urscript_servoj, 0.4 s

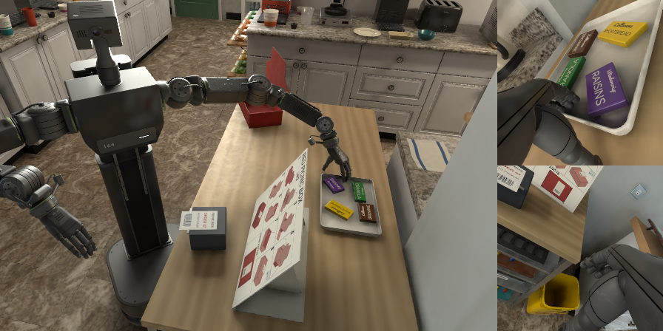R joints 97 75 -94 129 79 -56 24, 450 -218 1033, 0 0 -100, 83 56 0, 81, tips 12 -11 103, 18 89 104, 3 90 105, -10 90 102, -24 88 86. L joints 41 84 -63 51 132 -38 -42, 437 694 894, 7 -7 -99, -98 -21 -6, 81, tips 12 11 103, 18 -89 104, 4 -90 105, -10 -91 102, -23 -86 87. Torso joints 732. Base. Camera 1141 -117 1757, -67 39 -63, 49 87 3
servoj([1.6985, 1.3103, -1.6462, 2.2430, 1.3783, -0.9817, 0.4170]) # right
rq_move(0) # right
set_thumb([0.012, -0.011, 0.103]) # right
set_index([0.018, 0.089, 0.104]) # right
set_middle([0.003, 0.090, 0.105]) # right
set_ring([-0.010, 0.090, 0.102]) # right
set_little([-0.024, 0.088, 0.086]) # right
servoj([0.7241, 1.4630, -1.1045, 0.8856, 2.3068, -0.6677, -0.7323]) # left
rq_move(0) # left
set_thumb([0.012, 0.011, 0.103]) # left
set_index([0.018, -0.089, 0.104]) # left
set_middle([0.004, -0.090, 0.105]) # left
set_ring([-0.010, -0.091, 0.102]) # left
set_little([-0.023, -0.086, 0.087]) # left
set_torso([0.732])
set_base([0.000, 0.000, 0.0000])

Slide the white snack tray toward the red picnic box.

servoj([1.6987, 1.3090, -1.6462, 2.2428, 1.3776, -0.9825, 0.4182]) # right
set_thumb([0.012, -0.010, 0.103]) # right
servoj([0.5988, 1.4915, -1.0860, 0.7237, 2.5707, -0.7487, -0.9620]) # left
set_middle([0.004, -0.089, 0.106]) # left
set_ring([-0.011, -0.089, 0.103]) # left
set_little([-0.024, -0.088, 0.086]) # left
set_base([0.000, 0.000, 0.0001])
